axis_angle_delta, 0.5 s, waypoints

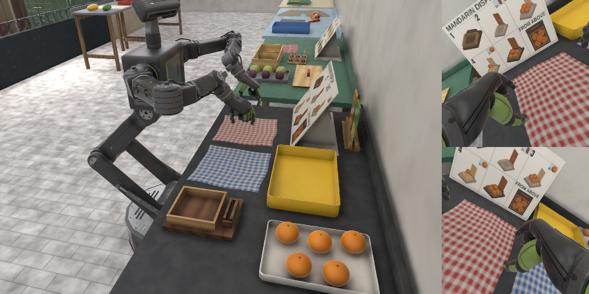R 435 -109 97, 1 18 -98, 100 2 1, 44, tips 15 6 125, 15 87 125, 6 43 75, -10 40 67, -21 39 60. L 427 104 91, 0 -17 -99, -100 -3 0, 45, tips 15 -6 124, 15 -88 126, 6 -44 75, -10 -40 66, -22 -39 60. Base. Camera 670 -1333 711, -23 83 -51, 97 25 -2

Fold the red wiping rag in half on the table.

right position: 0.4 -0.3 -6.1; rotation: -0.19 0.60 0.78 1.1; thumb: 0.0 0.0 0.0; index: 0.0 0.0 0.0; middle: 0.0 0.0 0.0; ring: 0.0 0.0 0.0; little: 0.0 0.0 0.0
left position: 0.0 -0.6 -6.2; rotation: 0.01 0.23 0.97 0.8; gripper: 4.4; thumb: 0.0 0.0 0.0; index: 0.0 0.0 -0.1; middle: 0.0 0.0 0.0; ring: 0.0 0.0 0.0; little: 0.0 0.0 0.0
base: 0.0 0.0 0.0
